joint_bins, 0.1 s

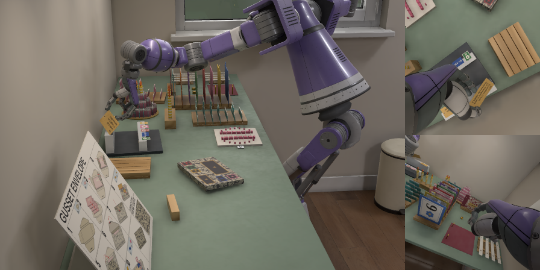R joints 134 97 -95 129 104 -57 -4, 394 -279 282, 2 14 -99, 81 58 10, 0, tips 33 78 94, 29 110 121, 5 40 64, -10 38 59. L joints 90 7 74 86 -52 -96 141, 437 607 143, 54 55 -65, 45 46 76, 32, tips 14 -23 124, 24 -70 126, 6 -70 125, -10 -40 66. Torso joints 414. Base. Camera -805 1774 730, 55 -75 -37, -81 -59 -1

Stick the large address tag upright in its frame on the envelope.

128 128 128 128 128 128 128 0 128 128 128 128 128 128 128 128 128 128 128 128 128 128 128 128 128 128 128 86 128 128 128 128 128 128 128 128 128 128 128 128 128 128 128 128
